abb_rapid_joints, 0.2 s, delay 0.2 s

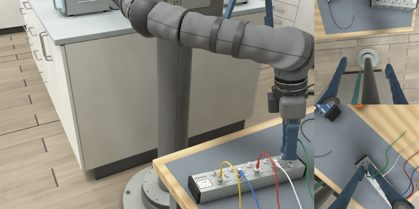R joints 85 13 -89 50 -119 92 -42, 714 -83 66, 11 13 -98, 79 -62 1, 11. L joints 113 19 -92 106 -102 109 -142, 416 2 262, 0 0 -100, -24 -97 0, 124. Camera 1103 -607 546, -77 37 -52, 43 90 -1
T_ROB_R: MoveAbsJ [85.1,12.9,-89.3,50.2,-118.5,91.7,-42.2], vmax, fine, tool0;
T_ROB_R: g_MoveTo 10.9;
T_ROB_L: MoveAbsJ [112.9,19.4,-91.7,106.5,-102.5,108.7,-142.0], vmax, fine, tool0;
T_ROB_L: g_MoveTo 124.0;

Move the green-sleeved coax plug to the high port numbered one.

T_ROB_R: MoveAbsJ [84.7,14.9,-89.2,55.6,-120.1,91.7,-33.2], vmax, fine, tool0;
T_ROB_R: g_MoveTo 0.3;
